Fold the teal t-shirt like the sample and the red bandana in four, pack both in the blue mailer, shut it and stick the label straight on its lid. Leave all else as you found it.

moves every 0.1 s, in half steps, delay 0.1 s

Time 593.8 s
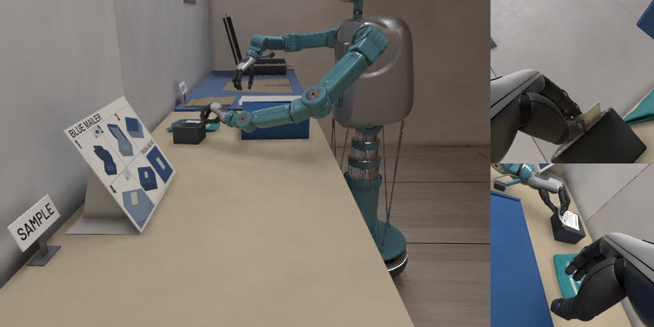C520 R497579738498600498424497436041t516519625i521574625m504575625e559536813 L457602673431556547546583469000t516460624i521449624m504448624e564574619

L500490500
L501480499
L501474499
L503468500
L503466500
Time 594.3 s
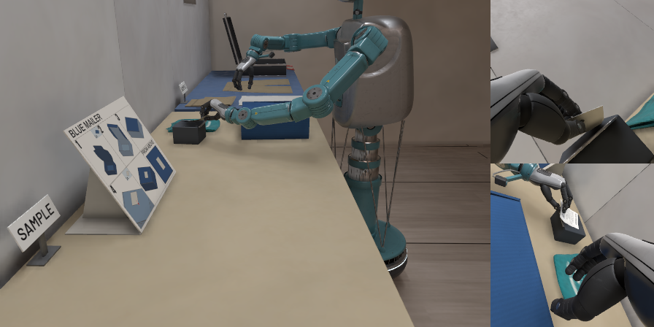C520 R497579737498600498424497436041t516519625i521574625m504575625e559536813 L457598673431556546547583469000t515460624i521449624m504448624e564574617

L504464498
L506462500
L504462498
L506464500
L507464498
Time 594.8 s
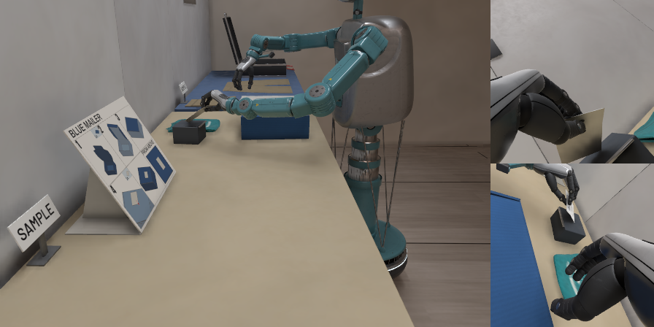C520 R497579738498600498424497436041t516519625i521574625m504575625e559536813 L459588672431556546547583469000t515460624i521449624m504447624e565571612

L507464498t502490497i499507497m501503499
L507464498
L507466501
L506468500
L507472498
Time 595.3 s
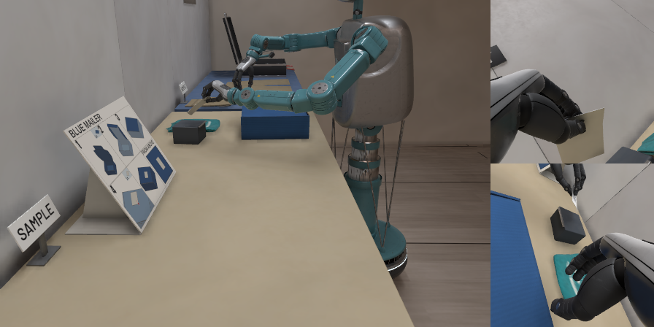C520 R497579738498600498424497436041t516519625i521574625m504575625e559536813 L460579672431556546546583469000t515459624i521449624m505447624e566568608

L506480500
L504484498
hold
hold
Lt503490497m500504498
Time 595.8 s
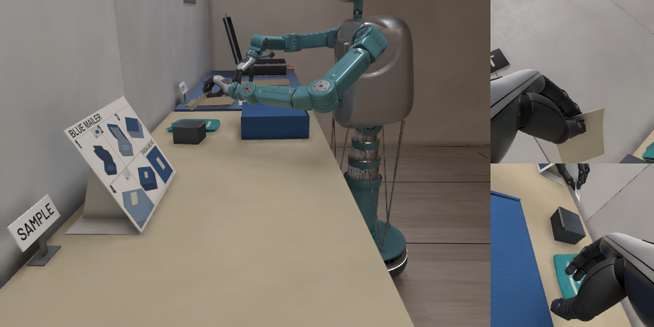C520 R497579738498600498424497436041t516519625i521574625m504575625e559536813 L462574672431556546546583469000t515459624i521449624m505447624e567566605

hold
hold
B496500500
B484500500
B467500500
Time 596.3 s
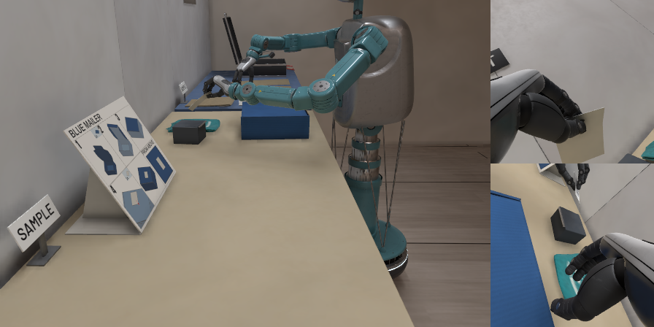C520 R498579738498600498424497436041t516519625i521574625m504575625e559536813 L462575672432556547547583469000t516459624i521449624m505448624e567566605

B454501500
B449501500
B453500500
B464500500
B480500500
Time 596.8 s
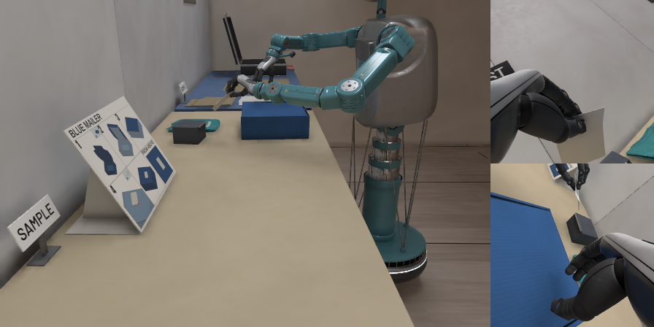C520 R523579736497600498424497436041t516519625i521574625m504575625e582536812 L487574671431556547546583469000t516459624i521449624m505448624e590566604

hold
hold
L496502502
hold
Lt504491497i499508497
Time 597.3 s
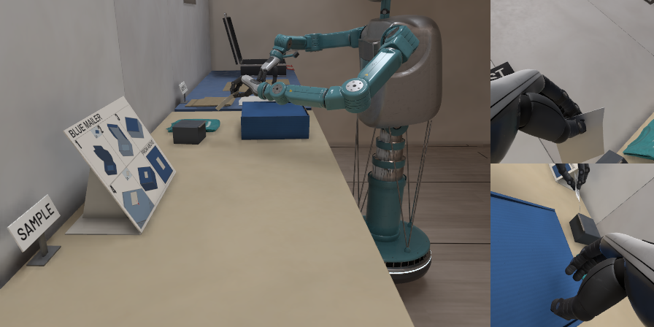C520 R525579737498600498424497436041t516519625i521574625m504575625e587536812 L489575671431556546546583469000t516459624i521449624m505448624e595566604

hold
hold
L506498505503500500500
L512498514
L521496522506498500500
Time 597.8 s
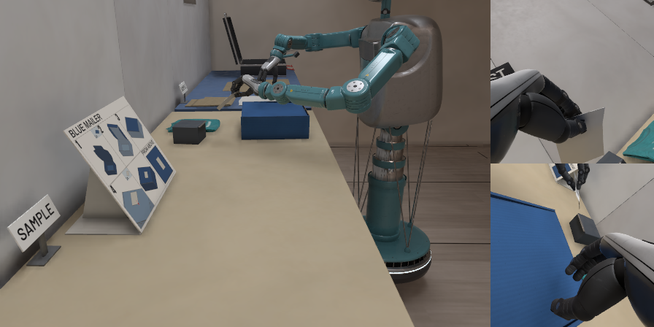C520 R525579736498600498424497436041t516519625i521574625m504575625e587536812 L490574672432556547547583470000t516460624i521449624m505448624e595567604

L527496530510498498500
L533496535510496498500
L537496539511496499500
L540498539513496498500
L540498539513496498500
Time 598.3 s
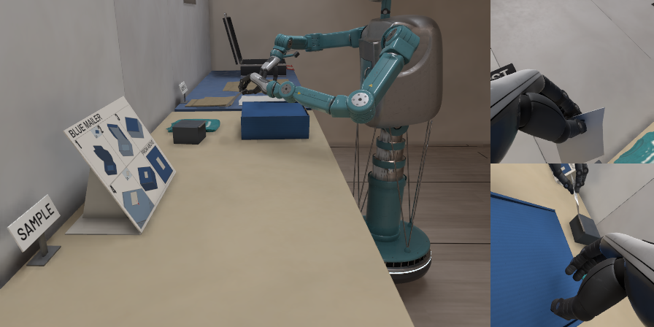C520 R525579736498600498424497436041t516519625i521574625m504575625e587536812 L499573680431552550548585478000t516460624i521449624m505448624e601577610

L539498541513498498500
L539500541513498498500
L540500539513496498500
L540500539513496498500
L540500539511496499500
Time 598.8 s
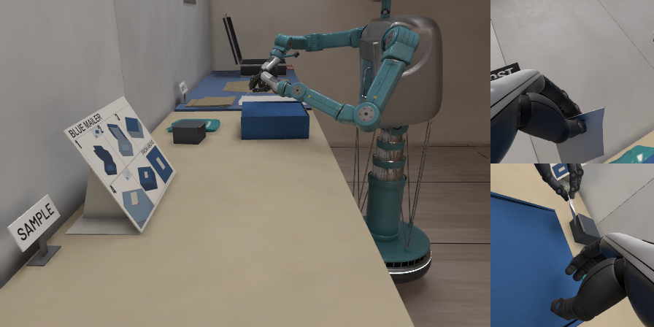C520 R525579736498600498424497436041t516519625i521574625m504575625e587536812 L509573691430548553551585489000t516460624i521449624m505448624e610590621

L540502539510498501500
L540504539508498500500
L541506538507498498500
L541508538507498498500
L540510539508498500500
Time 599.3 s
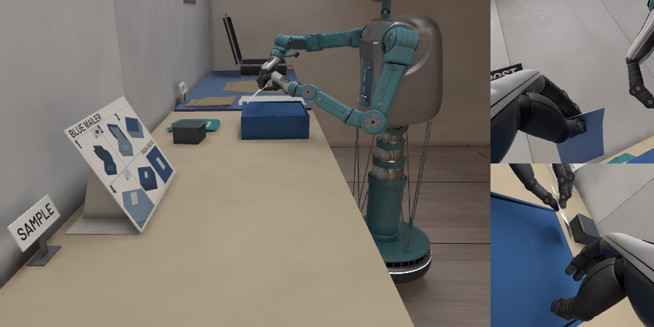C520 R525579737498600498424497436041t516519625i521574625m504575625e587536812 L520574701430544555552585497000t516460624i521449624m505448624e621598635

L540510539508498500500
L541512538507498498500
L537512534507500498500
L533510530506500500500
L524508522504500498500
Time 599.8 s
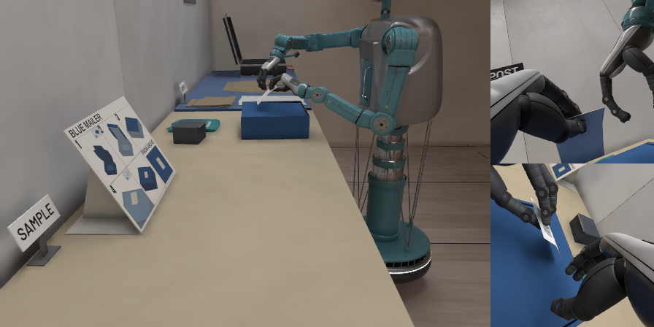C520 R525579737498600498424497436041t516519625i521574625m504575625e587536812 L530576710429541557553585504000t516460624i521449624m505448624e634602648

L516506515
L509504508
L503502503501500501500
hold
hold
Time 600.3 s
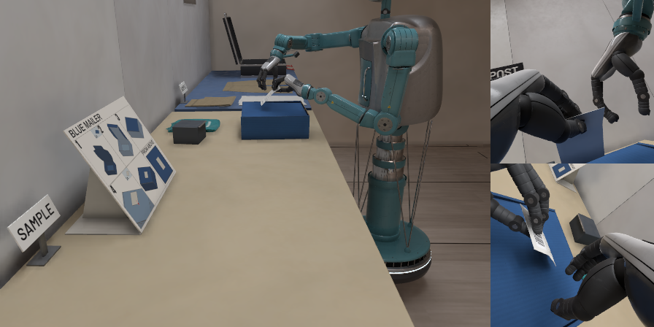C520 R525579736498600498424497436041t516519625i521574625m504575625e587536812 L533577713429540558553585506000t516460624i521449624m505448624e639602652

hold
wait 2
L500502500
L501504499499500499500
L501508499497502500500
L501510499497504500500
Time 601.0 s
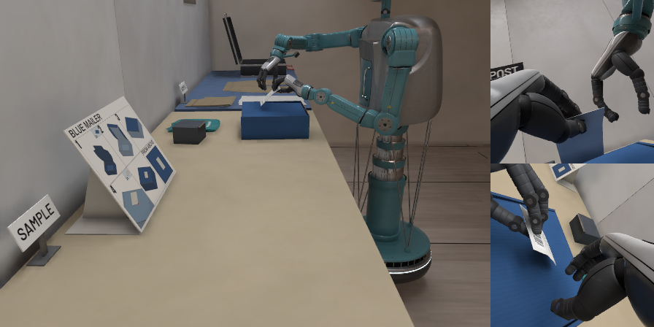C520 R525579737498600498424497436041t516519625i521574625m504575625e587536812 L533578713429541558553585505000t516460624i521449624m505448624e639602652

L500512500497504500500
L500514500497504500500
L500516500t503491497i499509496m500504498
L500514500
L503514500500500497500
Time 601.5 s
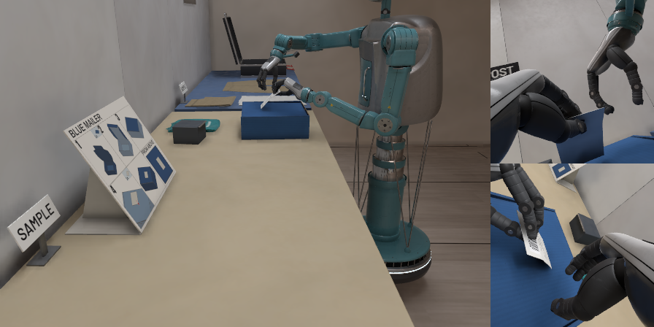C520 R525579736498600498424497436041t516519625i521574625m504575625e587536812 L533582713431542559553585502000t516460624i521449624m504448624e638602648

L507512501
L510512501500500497500
L511510499
L510512498500500497500
L508512500501500496500
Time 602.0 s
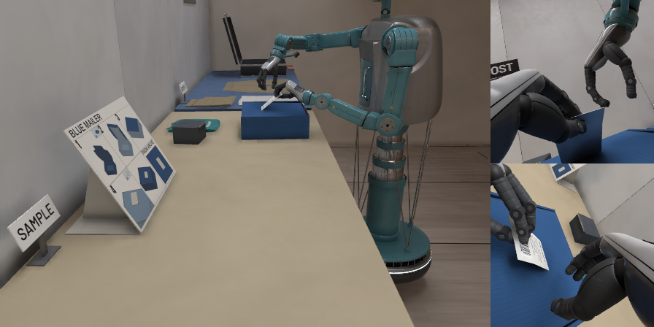C520 R525579736498600498424497436041t516519625i521574625m504575625e587536812 L536585713432543559555584502000t516460624i521449624m504448624e640602649

L507512501500500494500
L507512501
L506514500498500496500
L506514500500500494500
L503514500
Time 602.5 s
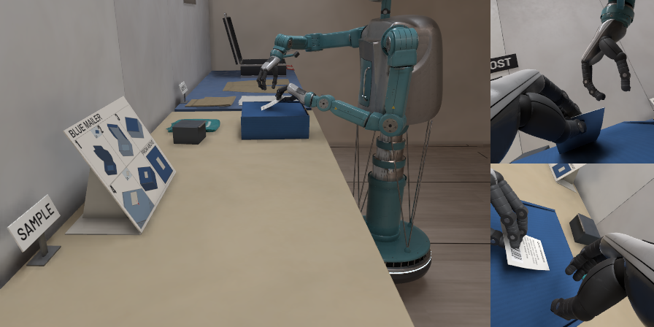C520 R525579736498600498424497436041t516519625i521574625m504575625e587536812 L537588713434546559558581502000t516460624i521449624m504448624e643602649

L503512500501500496500
L503514500501500496500
L503514500500500494500
L503512500
L503510500500500497500
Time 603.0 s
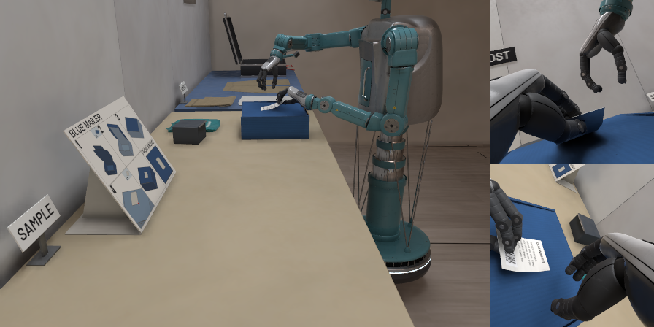C520 R525579736498600498424497436041t516519625i521574625m504575625e587536812 L538592713436549559561579502000t516460624i521449624m504448624e644602649

L500510500500500497500
L500506500500500497500
L500502500
hold
hold
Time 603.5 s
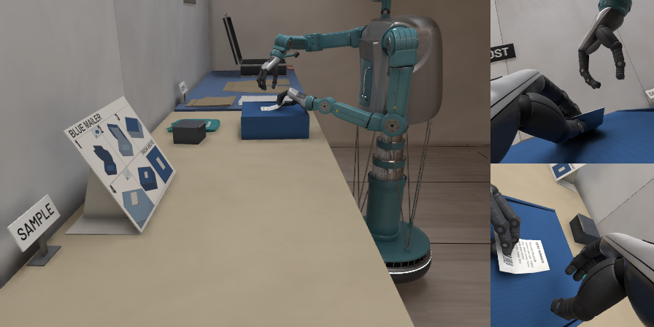C520 R525579736498600498424497436041t516519625i521574625m504575625e587536812 L539594713436550559563578502000t516460624i521449624m504449624e645602649

hold
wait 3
R496500496500496500500t500501500
R491500492500490500500
R485502487500484500500m500499500
R484504482500478500500t500502500i500499500m500498500
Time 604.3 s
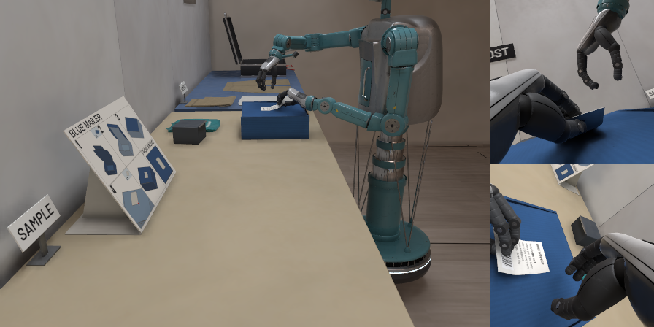C520 R524579735498600498427497432040t516519625i521574625m504575625e586536811 L539594713436550559563578502000t516460624i521449624m504449624e645602649

R480508477500472500500t500504499i500498499m500499500
R482512473499470501500t499502500i500498500m500499500
R483514471499468501500t500503499
R484516470500468500500t500506499i500497500m500499500
R489518468500468500500t500501500i501500500m500500501
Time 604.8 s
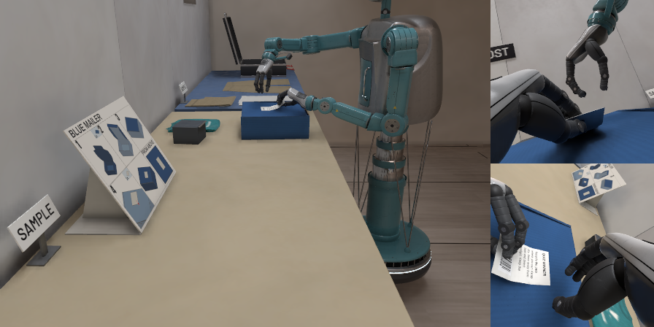C520 R519582729498600497447497415035t515523624i521572625m504573625e582538804 L539594713436550559563578502000t516460624i521449624m504449624e645602649

R493520466500468500500t500504500i500497500m500499500
R497520465500472500500t500498501i500500501m500498500
R501524460499474501500t500501500i500498500m500499500
R504528457499476501500t500505499i500496499m500497499
R505532459501478501500t500499500i500499500m500498500
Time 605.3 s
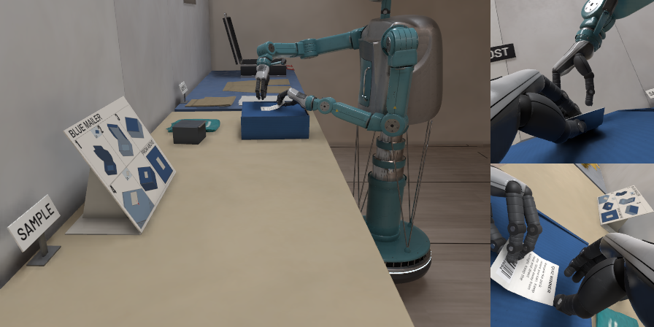C520 R518588719499600496471496404030t515525624i521570626m504571625e577542792 L539594713436550559563578502000t516460624i521449624m504449624e645602649

R504532471501484501500
R502532486500488500500
R500526494 Lt502490497
R500520497
hold
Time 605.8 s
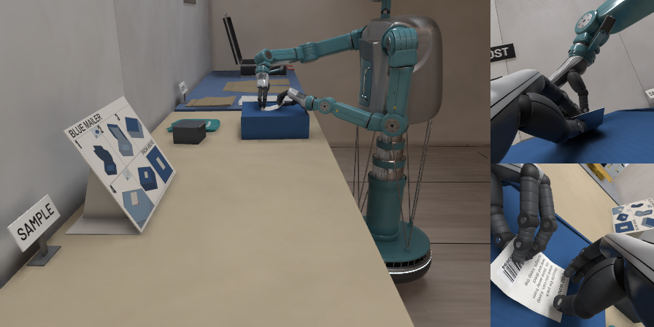C520 R519595714499600496483496402030t515525624i521569626m504569625e576546784 L539594713436550559563578502000t516460624i521449624m504449624e645602649

hold
R500500500
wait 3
R499500501
hold
hold
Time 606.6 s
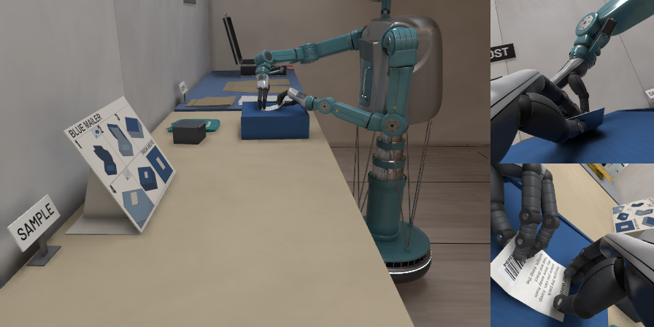C520 R519596714499600496482496402030t515524624i521569626m504569625e576547784 L539594713436550559563578502000t516460624i521449624m504449624e645602648

hold
R500502500
R500506500
R500508500
R500510500
R500512500
hold
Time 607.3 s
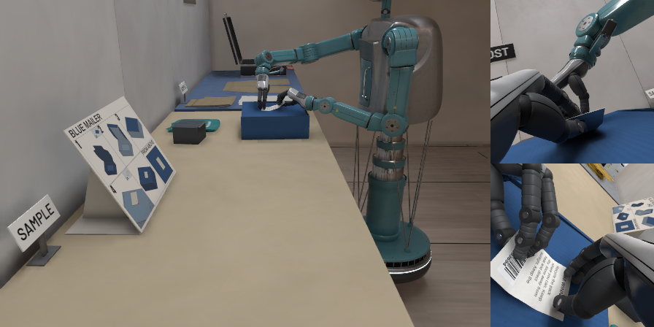C520 R519597714499600496482496402030t516524624i521569626m504569625e576547783 L539594713436550559563578502000t516460624i521450624m504449624e645602649

hold
hold
Rt499500501
R500510500
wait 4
L497500500t503483493i499513493m500506497
Li499512494
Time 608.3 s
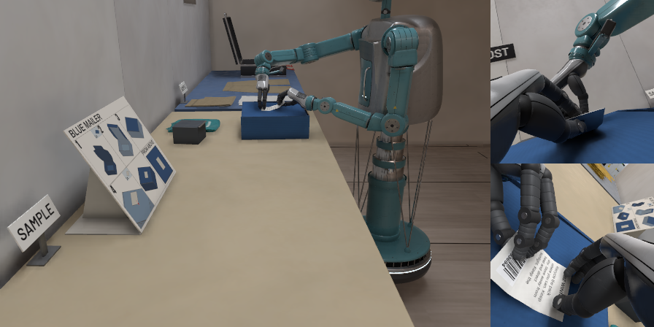C520 R519596714499600497482497402030t516524625i521569626m504569625e576547783 L539594713436550559563578502000t516460624i521450624m504449624e645602649

Rt498501500 L494498500t501494498i499504498m500502499
L494498500t500501500i499499500m500499500
L494498500t500502500i500498500m500498500
Rt499501499 L494498500t500501500i500499500m500499500
L499496499t500501500i500499500m500498500
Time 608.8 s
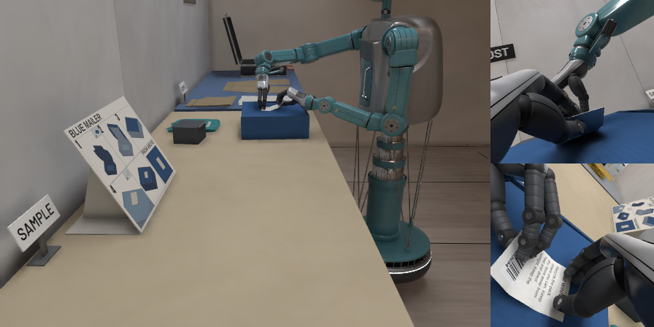C520 R519596714499600497482497402030t515524625i521569626m504569625e576547783 L538593713436550559563578502000t516461624i521448624m504448623e644602649

L508494497t500503500i500497500m500496500
L534496493t500510500i500490501m500490501
L555494487t500505500i500495501m500496501
Rt497499501 L550492483499502501500t500508499i500492501m500493501
R500510503t497498501 L529494480494504500500t500502500i500497501m500497501e514498458
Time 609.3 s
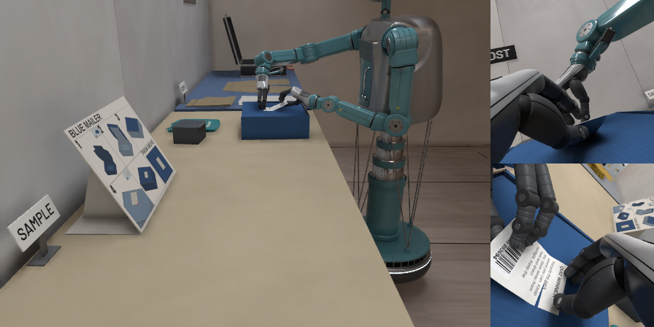C520 R519597714499600497482497402028t516526624i521569626m504569625e576547783 L544592711437550559563578502013t516469625i521441625m504441624e650602647

L512492475492506500500t500506500i500491500m500491501e490498442
R499512501 L504486469490508502500t500501500i500496500m500496500
Rt497497501 L501484463489508503500t500506500i500492500m500492500
Rt497496501 L498482458489508503500t500501500i500498500m500498500
L498482452489508503500t500506500i500493500m500493500
